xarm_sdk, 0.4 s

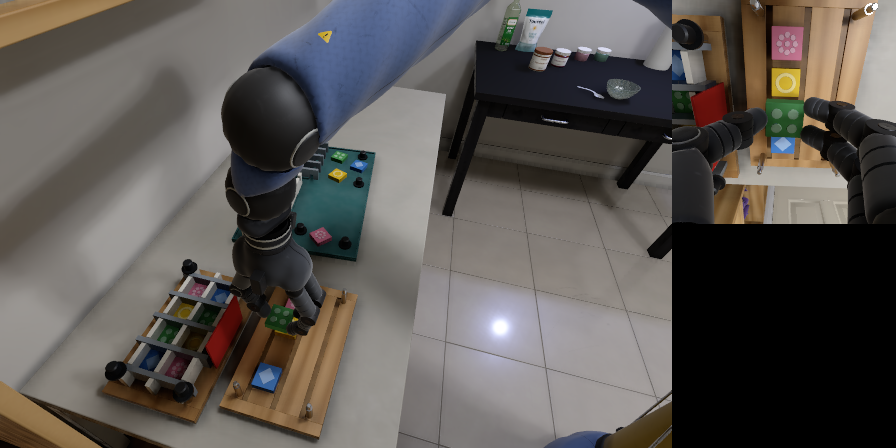R 390 -894 108, 0 -1 -100, -34 94 -1, 34, tips 0 -28 176, 15 28 178, -15 28 178. Base. Camera 598 -642 623, -58 -41 -70, -60 80 3
arm.set_servo_cartesian([390.2, -893.7, 107.9, -179.6, -0.4, -160.0])
arm.set_gripper_position(188)
arm.move_thumb(0.0, -28.0, 176.1)
arm.move_index(15.2, 28.1, 177.9)
arm.move_middle(-15.2, 28.3, 177.6)
base.move(0.0, 0.0, 0.0)

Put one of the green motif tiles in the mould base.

arm.set_servo_cartesian([412.2, -882.6, 89.9, -179.7, -0.4, -159.2])
arm.set_gripper_position(106)
arm.move_thumb(0.0, -18.1, 173.1)
arm.move_index(15.2, 20.1, 175.8)
arm.move_middle(-15.2, 21.9, 176.3)
base.move(0.0, -0.1, 0.0)
